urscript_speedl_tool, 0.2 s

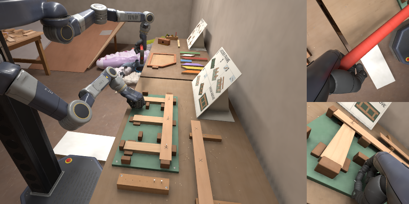R -69 566 795, 14 99 -2, 97 -14 -19, 0, tips 17 40 105, 19 51 107, 6 44 68, -10 40 60, -21 40 54. L -126 382 1206, -80 60 -10, -60 -80 7, 0, tips 35 -65 102, 20 -42 64, 6 -40 64, -10 -37 60, -22 -34 57. Base. Camera 573, 2 55 84, 100 -3 0

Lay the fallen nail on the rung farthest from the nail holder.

speedl(in_tool([0.001, -0.001, -0.023, 0.00, 0.00, 0.00]), a=5) # right
rq_move(255) # right
set_thumb([0.000, 0.000, 0.000]) # right
set_index([0.000, 0.000, 0.000]) # right
set_middle([0.000, 0.000, 0.000]) # right
set_ring([0.000, 0.005, -0.002]) # right
set_little([0.000, 0.000, 0.000]) # right
speedl(in_tool([0.000, 0.000, 0.000, 0.00, 0.00, 0.00]), a=5) # left
rq_move(255) # left
set_thumb([0.000, 0.000, 0.000]) # left
set_index([0.000, 0.000, 0.000]) # left
set_middle([-0.006, 0.000, 0.000]) # left
set_ring([0.000, 0.000, 0.000]) # left
set_little([0.000, 0.000, 0.000]) # left
set_base([0.000, 0.000, 0.00])
